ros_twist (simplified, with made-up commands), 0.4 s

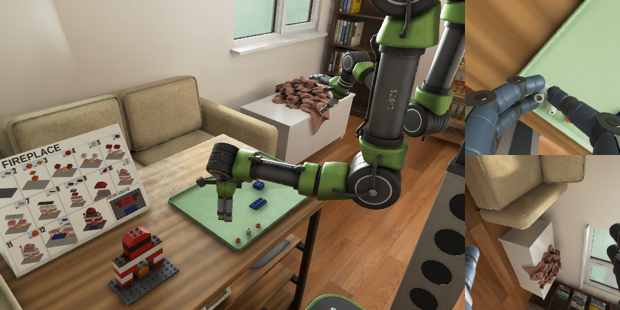R 538 -410 269, 84 -23 -50, 51 -4 86, 126, tips 0 -75 146, 12 74 147, -12 74 147. L 400 273 91, -2 -1 -100, 61 -79 -1, 3, tips 0 12 144, 12 -6 145, -12 -10 146. Base. Camera -146 858 751, 58 -64 -50, -72 -69 4

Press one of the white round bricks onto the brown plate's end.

right_twist: {linear: {x: 0.000, y: 0.001, z: 0.000}, angular: {x: 0.00, y: 0.00, z: 0.00}}
right_gripper: {position: 0.126}
right_thumb: {thumb_x: 0.000, thumb_y: 0.000, thumb_z: 0.000}
right_index: {index_x: 0.000, index_y: 0.000, index_z: 0.000}
right_middle: {middle_x: 0.000, middle_y: 0.000, middle_z: 0.000}
left_twist: {linear: {x: 0.058, y: 0.225, z: 0.048}, angular: {x: 0.05, y: 0.03, z: 1.09}}
left_gripper: {position: 0.000}
left_thumb: {thumb_x: 0.000, thumb_y: 0.000, thumb_z: 0.000}
left_index: {index_x: 0.000, index_y: 0.000, index_z: 0.000}
left_middle: {middle_x: 0.000, middle_y: 0.000, middle_z: 0.000}
cmd_vel: {linear: {x: 0.000, y: 0.000}, angular: {z: 0.000}}
